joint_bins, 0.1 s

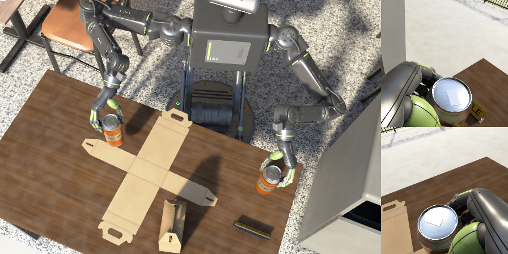R joints 76 103 -63 134 57 -62 117, 426 -410 182, 61 36 -71, 51 -86 0, 59, tips 15 10 124, 21 84 125, 4 85 125, -13 79 122, -27 81 109. L joints 64 40 -46 115 -149 90 -67, 580 161 181, 53 -51 -68, -69 -73 0, 59, tips 14 -11 125, 21 -84 125, 3 -85 125, -13 -81 121, -27 -82 109. Torso joints 272. Base. Camera 1063 -162 1511, -44 2 -90, -5 100 5

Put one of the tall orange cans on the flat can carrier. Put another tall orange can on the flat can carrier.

128 127 129 129 128 127 129 118 128 128 128 128 128 128 128 128 128 128 128 128 128 128 128 128 129 128 128 128 127 128 117 128 128 128 128 128 128 128 128 128 128 128 128 128 128 128 128 129 112 135
